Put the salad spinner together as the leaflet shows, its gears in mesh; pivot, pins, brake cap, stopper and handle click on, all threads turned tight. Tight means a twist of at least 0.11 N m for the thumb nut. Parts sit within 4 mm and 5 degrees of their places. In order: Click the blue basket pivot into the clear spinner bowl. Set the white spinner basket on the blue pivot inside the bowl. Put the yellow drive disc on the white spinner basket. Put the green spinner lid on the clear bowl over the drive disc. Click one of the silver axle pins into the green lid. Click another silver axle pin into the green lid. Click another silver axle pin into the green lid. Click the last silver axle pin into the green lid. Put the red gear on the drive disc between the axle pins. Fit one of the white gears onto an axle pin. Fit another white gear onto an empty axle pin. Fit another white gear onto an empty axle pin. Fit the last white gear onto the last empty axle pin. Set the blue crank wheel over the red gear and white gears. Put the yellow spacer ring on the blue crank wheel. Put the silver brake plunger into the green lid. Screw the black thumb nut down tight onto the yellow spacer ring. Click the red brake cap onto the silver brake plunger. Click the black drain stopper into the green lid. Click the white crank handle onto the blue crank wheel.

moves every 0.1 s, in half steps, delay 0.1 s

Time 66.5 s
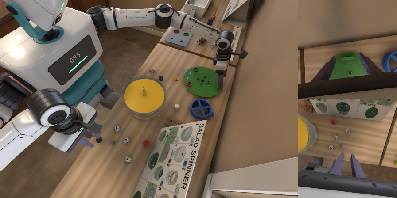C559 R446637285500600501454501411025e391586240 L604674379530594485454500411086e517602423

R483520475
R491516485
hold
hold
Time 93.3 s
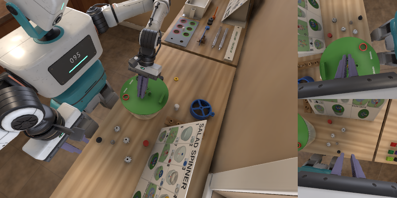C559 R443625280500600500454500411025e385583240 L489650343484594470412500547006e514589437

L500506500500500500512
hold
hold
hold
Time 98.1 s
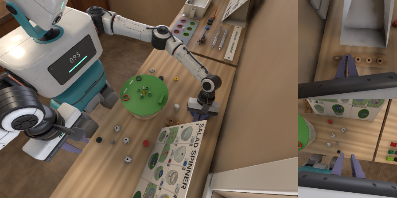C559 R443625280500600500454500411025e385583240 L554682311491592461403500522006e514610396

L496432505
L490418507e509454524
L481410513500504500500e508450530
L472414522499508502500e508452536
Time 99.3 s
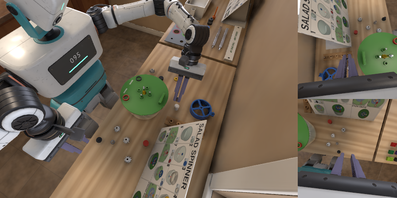C559 R443625280500600500454500411025e385583240 L524639334484591463409501542006e515589431

L414488564501514503500e485500568
L416494563501514503500e483502562
L419502562501512503500
L423512557502510501500
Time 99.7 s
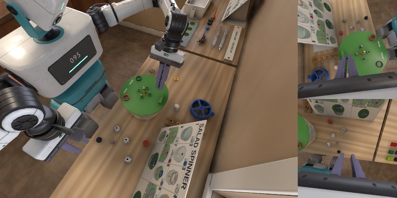C559 R443625280500600500454500411025e385583240 L507638347481591464413501550006e512588443

L441524543502508501500
L458534529501506503500
L477534516
L493528506
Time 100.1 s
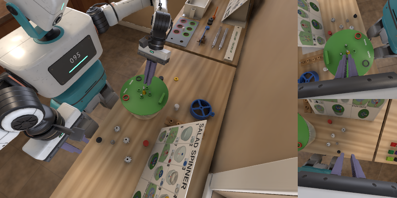C559 R443625280500600500454500411025e385583240 L495644356478591466416500554006e509592453

L500516500
hold
L500500500
hold
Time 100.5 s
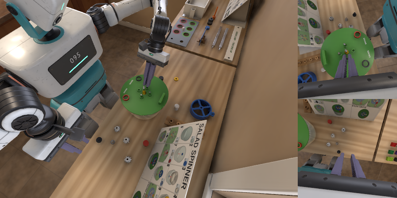C559 R443625280500600500454500411025e385583240 L495646356478592466416500554006e509593453

L500500500
L500506500
L498514499
L498518499
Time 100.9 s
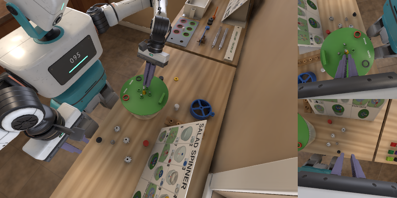C559 R443625280500600500454500411025e385583240 L495647356478591466416500554006e509593454

L500518500
L500518500
L500516500
L500512500e499494502
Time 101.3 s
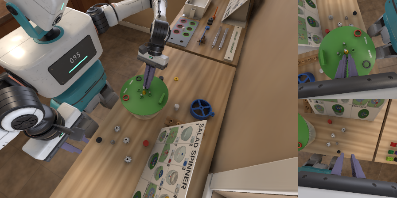C559 R443625280500600500454500411025e385583240 L495651356478591466416500554006e509595454

Le500496500
hold
hold
L502500501
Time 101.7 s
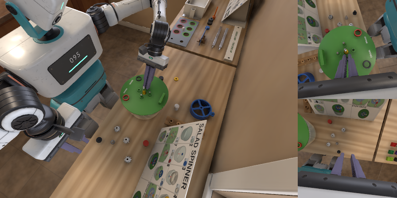C559 R443625280500600500454500411025e385583240 L495651356478591466416500554006e509594454

L502494501
L502492501
hold
hold
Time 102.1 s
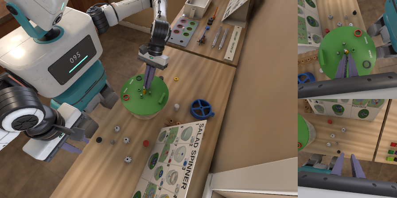C559 R443625280500600500454500411025e385583240 L495650356478592466416500554006e509594454

hold
L500502500
L500506500500500500512
hold
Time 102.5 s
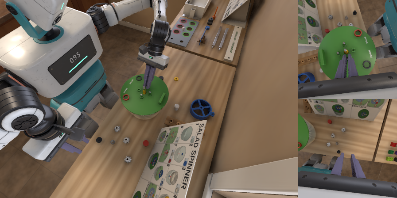C559 R443625280500600500454500411025e385583240 L495651356478591466416500554006e509594454

hold
hold
L500498500
L500482500
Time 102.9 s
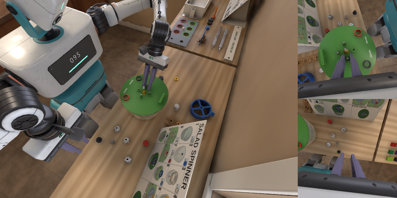C559 R443625280500600500454500411025e385583240 L495651356478591466416500554018e509594454

L501462498500500500511
L510448493
L523442484500498500500
L537456471500494500500e510474469
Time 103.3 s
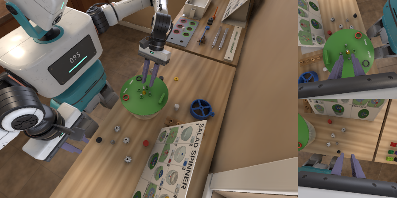C559 R443625280500600500454500411025e385583240 L497642355478592466416500554029e509592453

L553474460499492502500
L569490450497488501500
L578504443497484501500
L581514442498482499500
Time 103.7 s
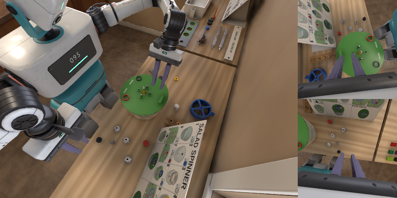C559 R443625280500600500454500411025e385583240 L512637344480591463411499546029e513589441

L581520442496482498500e514504449
L583526443496480498500e512504449
L583530443496480500500e511508446
L581534442496480500500
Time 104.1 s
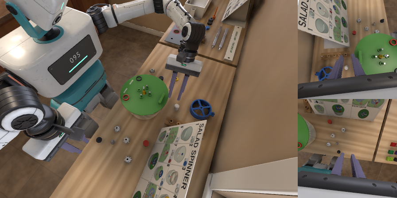C559 R443625280500600500454500411025e385583240 L530642331485590459405499533029e516590429

L578536443496478498500
L578540443496480498500
L578544445496480498500
L574550448496480498500
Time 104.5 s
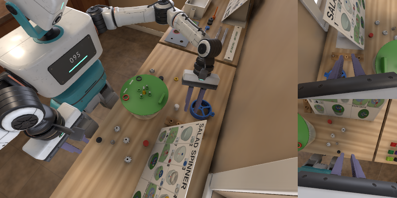C559 R443625280500600500454500411025e385583240 L545650320490589456402499520029e517594418

L571554451497482497500e494522427
L562560456499486497500
L552564464498488499500
L535562476498492499500
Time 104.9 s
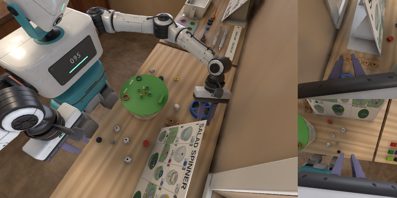C559 R443625280500600500454500411025e385583240 L559662309495589454400499508029e515600401

L522556486499494497500
L510542492
L503530497
L502514501
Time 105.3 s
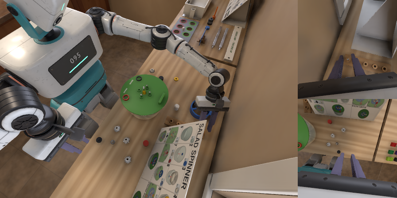C559 R443625280500600500454500411025e385583240 L563673307497588453400499505029e513607392

hold
hold
L500500500
L500502500
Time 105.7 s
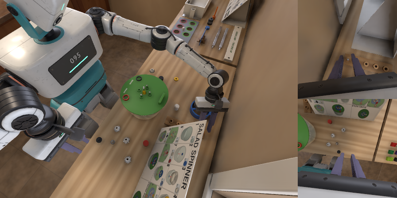C559 R443625280500600500454500411025e385583240 L563674307498588453400500505029e513608392

L500512500
L500522500
L501528498
L501530498
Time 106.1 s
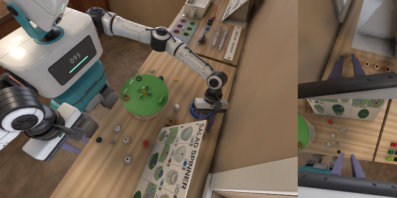C559 R443625280500600500454500411025e385583240 L563677307498588453400500505029e512609392

L500524500
L500516500
hold
hold
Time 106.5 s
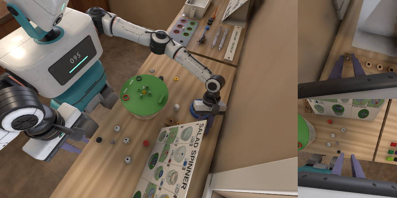C559 R443625280500600500454500411025e385583240 L563682307498588453400500505029e512612390

L500500500500500500470
hold
hold
hold
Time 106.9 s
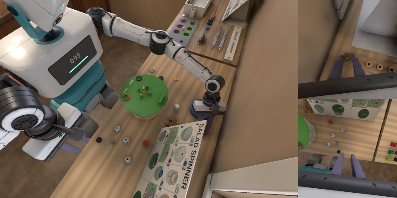C559 R443625280500600500454500411025e385583240 L564682307498588453400500505029e512613390

hold
hold
hold
hold
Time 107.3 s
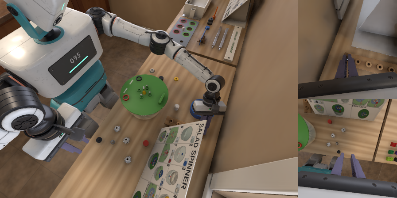C559 R443625280500600500454500411025e385583240 L564682307498588453400500505006e512613390

L500480500
L497458501500502500500
L488438508500508500500e513462525
L476428513500516500500e514456533
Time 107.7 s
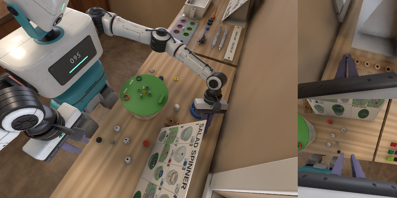C559 R443625280500600500454500411025e385583240 L563676307497588453400500506006e512610392

L460424526500532500500e514460542
L443426533500546500500
L430432543501556503500
L422432546501564503500
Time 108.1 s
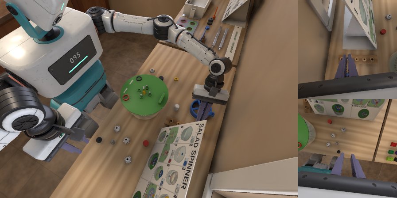C559 R443625280500600500454500411025e385583240 L551657314483588457408501538006e516600403

L419440547499568502500
L419446549499570502500e501476512
L419450549501570503500e498474504
L419454549502570501500e498478499
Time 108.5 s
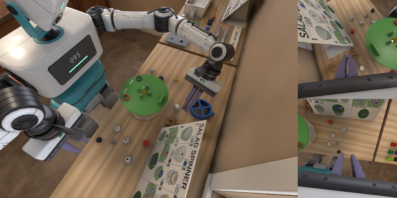C559 R443625280500600500454500411025e385583240 L533645325463588471439501579006e516595407

L419458549502572501500e497482497
L419460549501572503500e496484498
L414462549501572503500e497484497
L413464551500570500500e497474501
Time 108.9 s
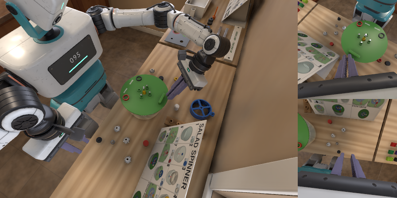C559 R443625280500600500454500411025e385583240 L517637335454589491482500598006e516592407

L412470552500566500500e496464509
L412478552501562503500e494462513
L419492549501554503500e496476514
L427506544501544503500e499494511
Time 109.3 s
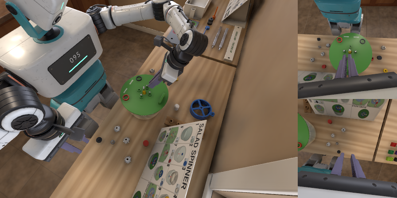C559 R443625280500600500454500411025e385583240 L498631346456589514531500595006e515585409

L440524534501534503500e502506505
L455538526501526503500
L470548517501516503500
L482552510
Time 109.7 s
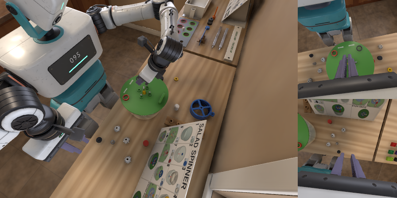C559 R443625280500600500454500411025e385583240 L486639354460588525554500584006e516587412

L491544505500502500500
L497530501
L498514499
L500504500
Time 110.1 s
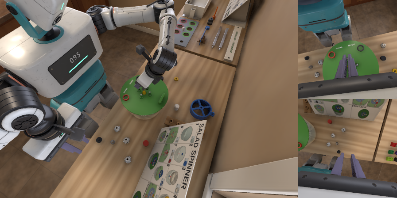C559 R443625280500600500454500411025e385583240 L485646355461588526554500584006e516590412

hold
hold
L500508500
L499516502
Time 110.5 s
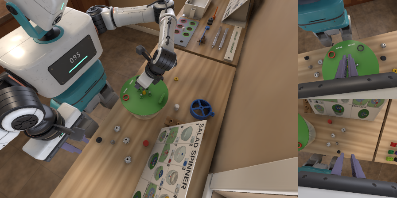C559 R443625280500600500454500411025e385583240 L485646355461588525554500584006e516591412

L499518502
L499516502
L500516500e500500500
L500516500
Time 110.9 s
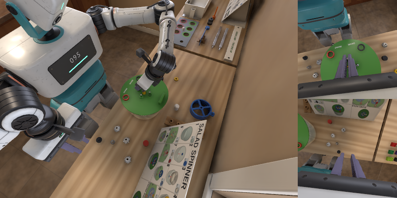C559 R443625280500600500454500411025e385583240 L485650355460588526554500584006e517592413

L500514500
hold
hold
hold
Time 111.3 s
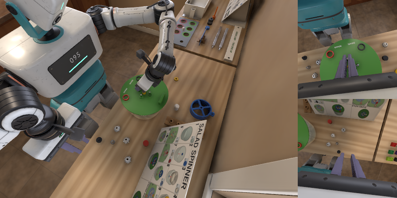C559 R443625280500600500454500411025e385583240 L485651355460588526554500584006e517592413

L500500500
L500494500
hold
hold
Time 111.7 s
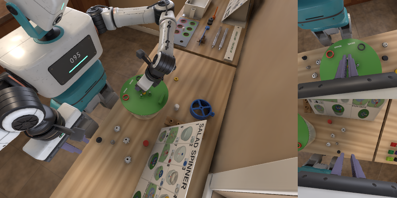C559 R443625280500600500454500411025e385583240 L485650355461588526554500584006e517592413

L501496498
hold
hold
L500502500
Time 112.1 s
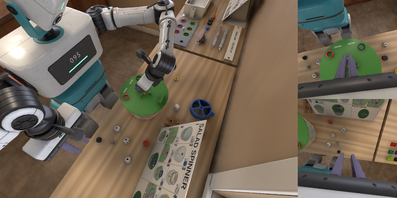C559 R443625280500600500454500411025e385583240 L485650355461588526554500584006e517592412

L500506500500500500512
hold
hold
L500502500
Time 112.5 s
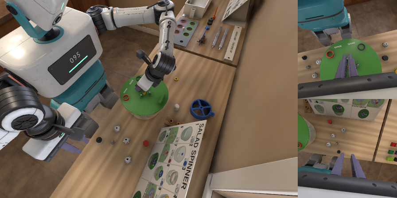C559 R443625280500600500454500411025e385583240 L485651355461588526554500584006e517592412

hold
hold
hold
hold
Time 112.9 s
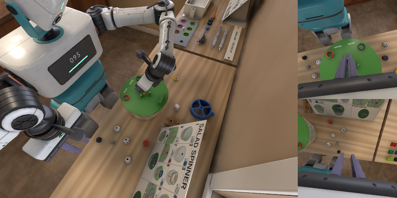C559 R443625280500600500454500411025e385583240 L485651355461588526554500584017e517592412

hold
hold
L500496500
L500480500
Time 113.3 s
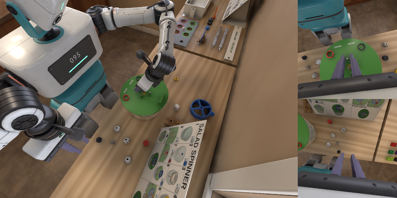C559 R443625280500600500454500411025e385583240 L485651355461588526554500584018e517592412

L502462501498498499526
L507448503499496497500
L514440508499494497500e495468515
L531446514496486494500e494464532
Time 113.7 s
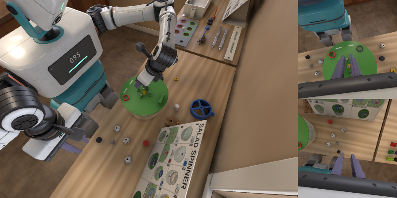C559 R443625280500600500454500411025e385583240 L486640355461589523552500585020e516587414

L548462524494478489500e495476555
L563484535492470483500
L571506546492464479500
L570524558493456473500
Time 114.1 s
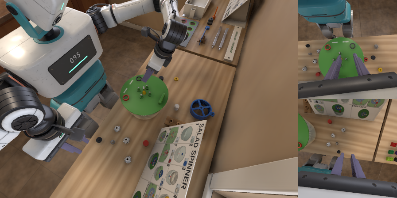C559 R443625280500600500454500411025e385583240 L497635361467594512535500594044e515584425

L562536566494452469500
L550548569498454471500e471514597
L538558566499456473500
L528566554500462476500
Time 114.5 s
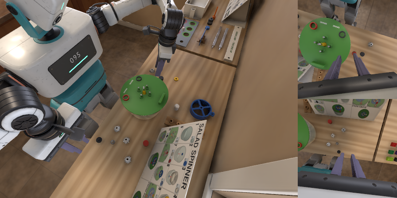C559 R443625280500600500454500411025e385583240 L511646378489599499496500600044e509589452

L519570541503468479500
L511564525503480488500
L505554513502492495500
L502540505
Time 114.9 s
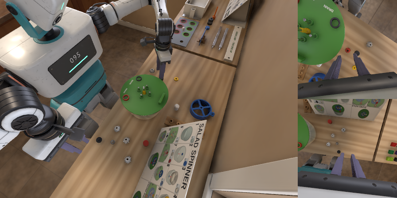C559 R443625280500600500454500411025e385583240 L514660384500600500479500598044e506594459

L499526502
L500514500500500500500
hold
hold
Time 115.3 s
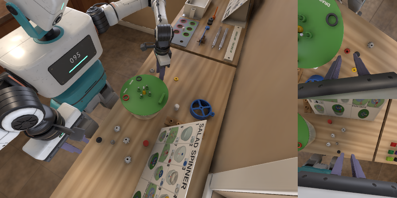C559 R443625280500600500454500411025e385583240 L514664384500600500479500598044e506596459

hold
L500518500
L500538500
L499552497e503508499
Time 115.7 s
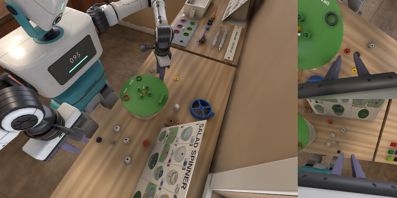C559 R443625280500600500454500411025e385583240 L514667384500600500479500598044e506596459

L499558497
L498560499
L500556500
L500540500
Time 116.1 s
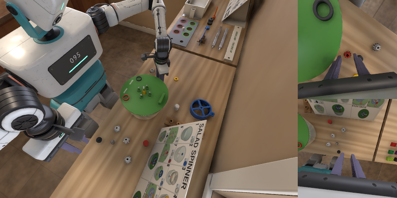C559 R443625280500600500454500411025e385583240 L514680384500600500479500598044e507599458

L500526500
L500512500
hold
hold
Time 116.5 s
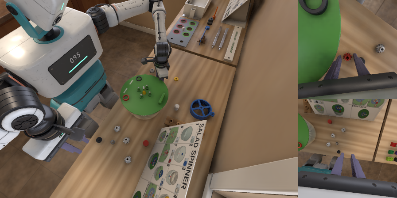C559 R443625280500600500454500411025e385583240 L514685384500600500479500598044e507602457

L500500500500500500460
L500500500500500500460
L500500500500500500460
hold
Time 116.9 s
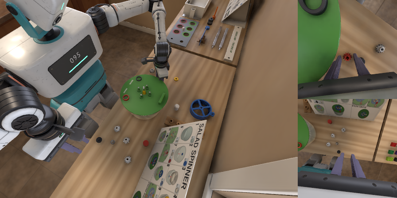C559 R443625280500600500454500411025e385583240 L514685384500600500479500598032e507602457

L500500500500500500468
hold
hold
hold
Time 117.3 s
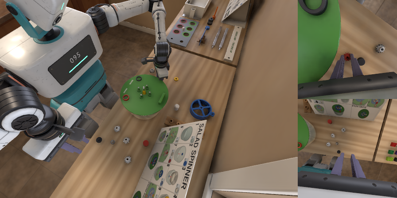C559 R443625280500600500454500411025e385583240 L514685384500600500479500598022e507602457

L500480500
L500456500
L501432498
L499414497
